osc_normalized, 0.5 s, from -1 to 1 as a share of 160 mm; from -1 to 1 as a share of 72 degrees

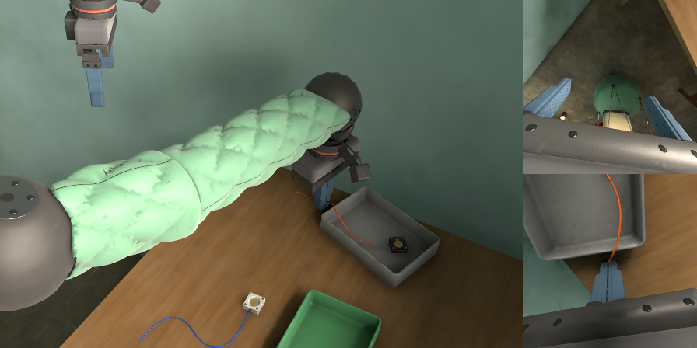R 973 66 13, 0 0 -100, -80 -60 0, 0. L 623 227 182, -9 -5 -99, -5 -100 5, 110. Camera 786 -603 733, 9 72 -69, 99 -12 0

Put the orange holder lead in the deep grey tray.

[0.000, -0.005, 0.075, 0.003, 0.002, -0.149, 1.00, 0.000, -0.001, 0.000, 0.000, 0.000, 0.000, -1.00]
